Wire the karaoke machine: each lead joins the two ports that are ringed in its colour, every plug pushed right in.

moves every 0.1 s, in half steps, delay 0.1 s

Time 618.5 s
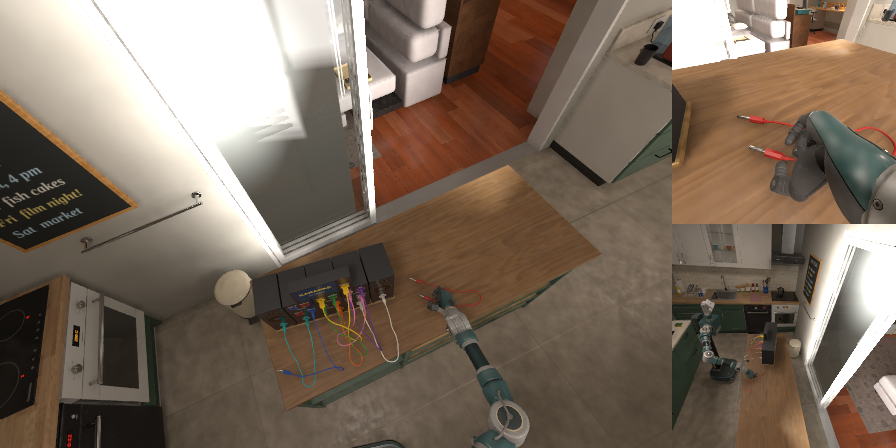C558 R556843359450583525545500590014t517526606i517568608m506543574r490540566l479539559e584777247

hold
hold
hold
R496498497
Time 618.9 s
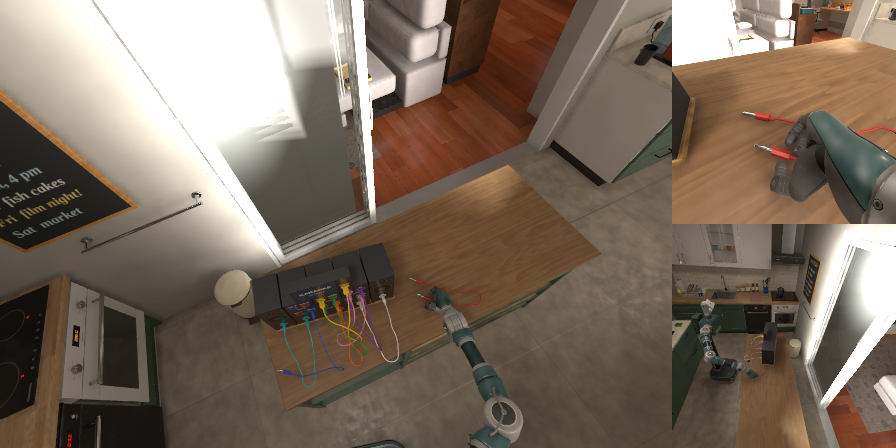C558 R554846360449583524543500590014t517526606i517568608m506543574r490540566l479539559e582778248

R496502497
R496504497
R498504496
R497504495
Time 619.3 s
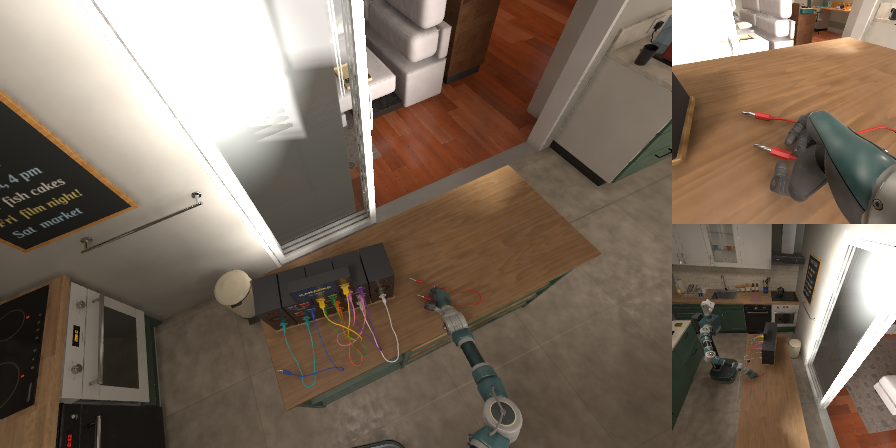C558 R554846360449583524543500590014t517526606i517568608m506543574r490540566l479539559e582779249

R497506495
R497506495
R497498495
hold
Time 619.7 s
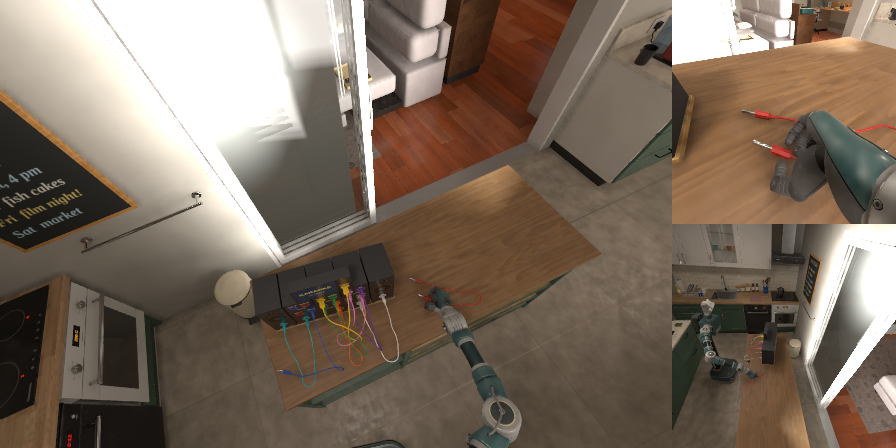C558 R554847360449583524543500590014t517526606i517568608m506543574r490540566l479539559e582779249

hold
hold
R496498497
Rr499500500
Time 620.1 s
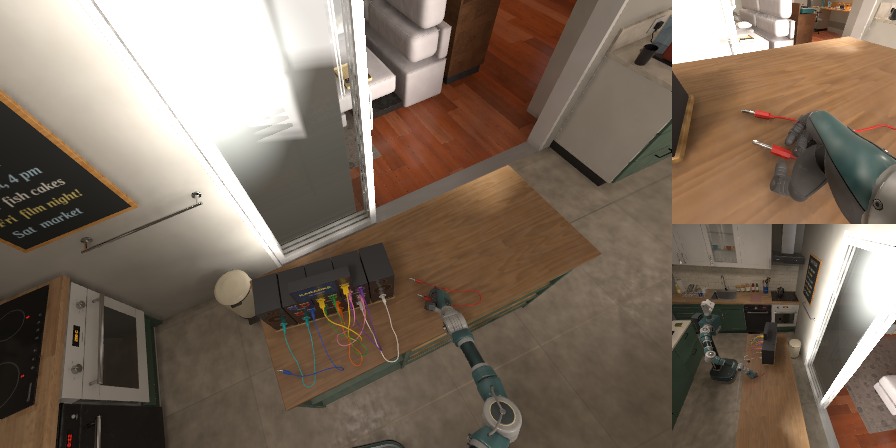C558 R554847359450583524543500590014t517526606i517568608m506543574r490540566l479539559e582779248

hold
hold
Rt500501500i500499500
Rt501505500i501495500
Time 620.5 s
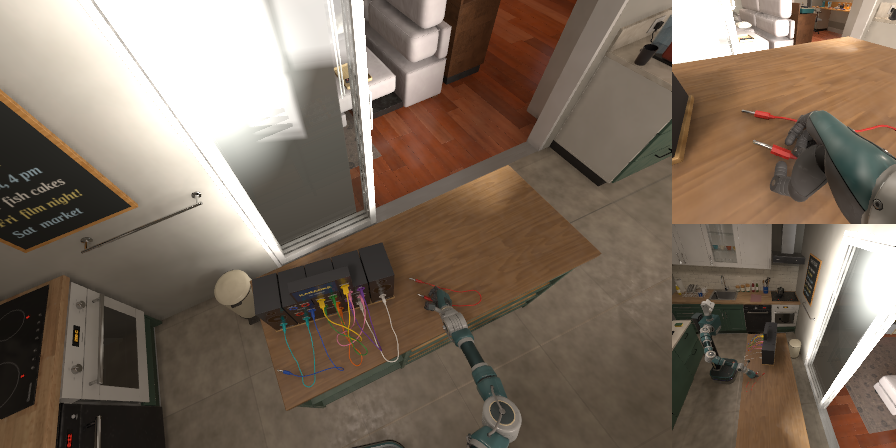C558 R554847360450583524543500590014t517526606i517568608m506543574r490540566l479539559e582779249

Rr501500500
Ri500495500
Ri500495500
Rt500501500i501495500
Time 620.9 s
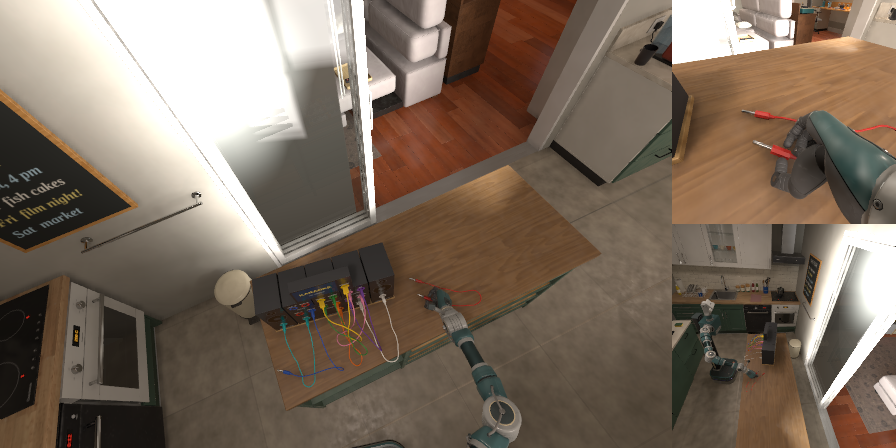C558 R554847360450583524543500590007t518531606i518563608m506543574r490540566l479539559e582779249

Rt500502500i501495500
Rt500503500i501495500
Rt500500499i500499500
R497500495t500504498i500495498m500500499r500500499l500500499
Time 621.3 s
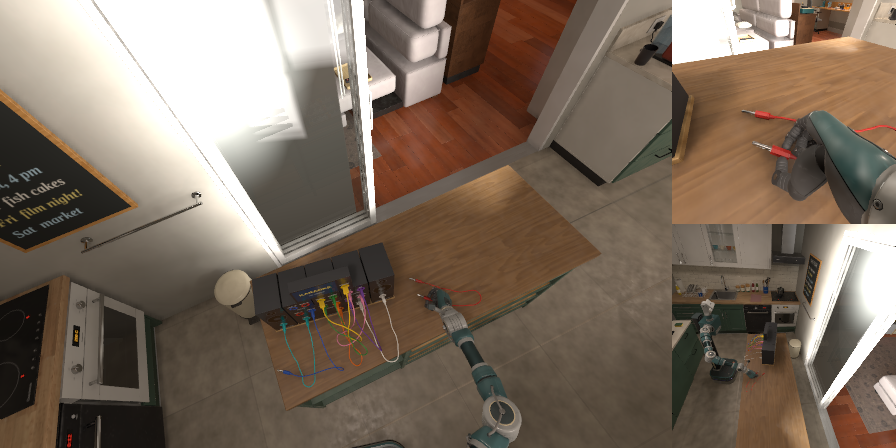C558 R554847360450583524543500590003t518532607i519558608m506543574r490540566l479539559e582779249

R497504495t500507497i501493496m500500497r500500497l500500497
R497506495
R497506495t501508497i502492496m500500497r500500497l501500497
R497506495t501509496m500500497r500500497
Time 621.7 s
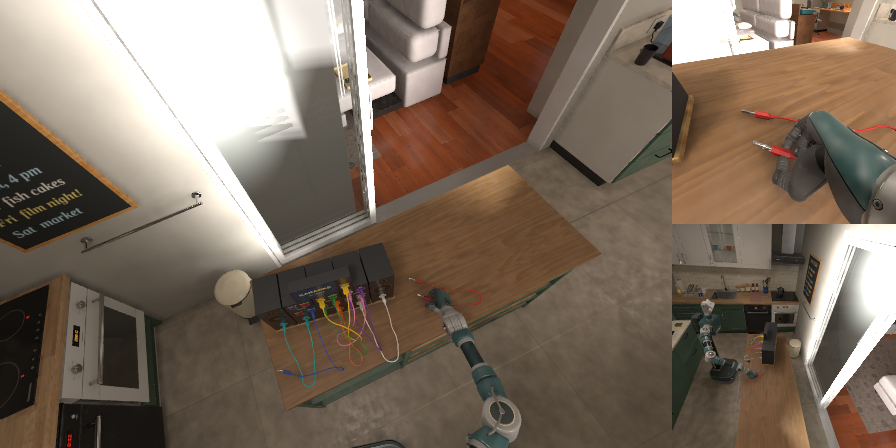C558 R554847360450583524543500590002t518533606i519557608m506543571r490540564l479539557e582779249

Rt501510496i502491495m500500497r500500497l501501498
Rm500500497r500500497l500500498
R496506496i500490495m500500497r500500497l500500498
Ri500490495m500500497l500500498
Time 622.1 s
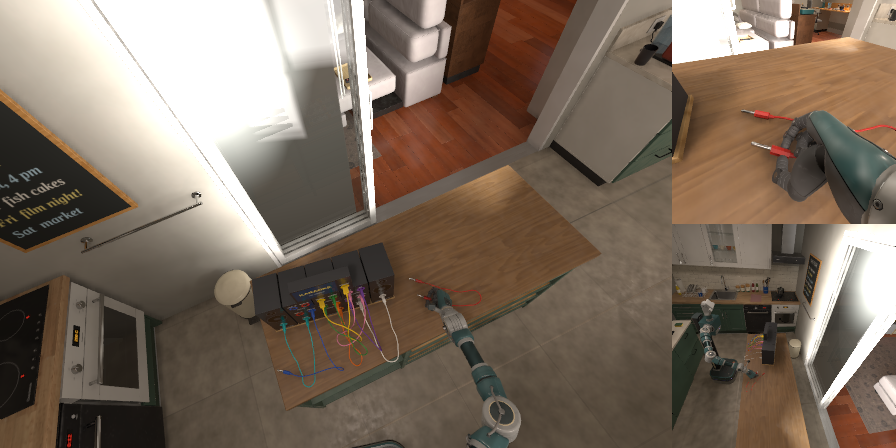C558 R554847360450583524543500590001t518534606i521557608m506543567r490540560l479540554e582779249

Rm500500497r500501497l500501498
R497508495
hold
Rm500501499r499501499l500501499
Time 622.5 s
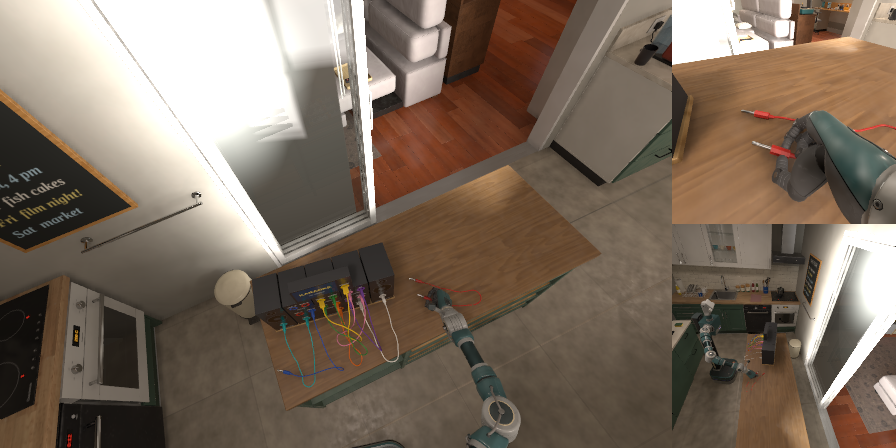C558 R554847360449583524543500590001t519534606i520557608m506543564r491541557l479540552e582779249

hold
R498498496500500500500t500510495m500501499r499501499
Rt501514493i502486492r500502499
R496498496t501515492
R495492494
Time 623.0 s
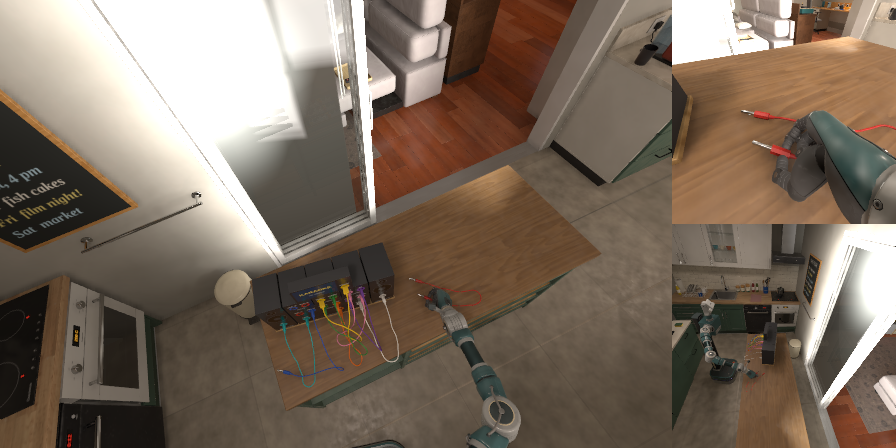C558 R554847360449583524543500590001t518534606i518557608m506545563r490542556l478541551e582779249

R495482494
R497462495t501512495i503488494
R499446494502500504500t500507497i501492496l500501500
R499428494504500507500
